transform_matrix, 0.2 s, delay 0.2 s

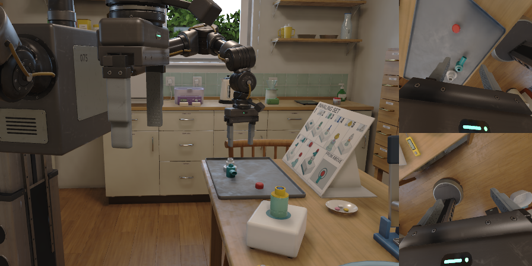R 388 -417 360, 0 0 -100, 0 -100 0, 110. L 482 354 158, 0 -1 -100, -84 -54 0, 69. Base. Camera 525 -812 442, -16 96 -21, 99 16 1
right matrix: 1.000 -0.001 0.000 0.388 -0.001 -1.000 0.002 -0.417 0.000 -0.002 -1.000 0.360; gripper: 0.110
left matrix: 0.535 -0.845 0.003 0.482 -0.845 -0.535 -0.006 0.354 0.007 0.001 -1.000 0.158; gripper: 0.069
base: 0.000 0.000 0.000

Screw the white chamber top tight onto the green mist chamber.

right matrix: 1.000 -0.001 0.000 0.388 -0.001 -1.000 0.001 -0.417 0.000 -0.001 -1.000 0.360
left matrix: 0.618 -0.786 -0.005 0.449 -0.786 -0.618 0.001 0.459 -0.004 0.003 -1.000 0.103
base: 0.000 0.000 -0.001
